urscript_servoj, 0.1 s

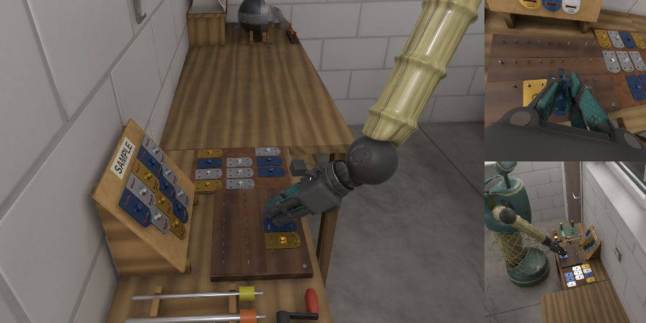R joints 130 33 14 131 6 37 131, 684 -215 54, 67 20 -72, 29 -96 0, 12. Torso joints 620. Base. Camera 405 281 571, 49 -66 -57, -81 -58 -2
servoj([2.2776, 0.5725, 0.2507, 2.2824, 0.0991, 0.6417, 2.2825])
rq_move(229)
set_torso([0.620])
set_base([0.000, 0.000, 0.0000])

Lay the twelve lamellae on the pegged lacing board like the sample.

servoj([2.2785, 0.5664, 0.2478, 2.2809, 0.1056, 0.6386, 2.2806])
rq_move(189)
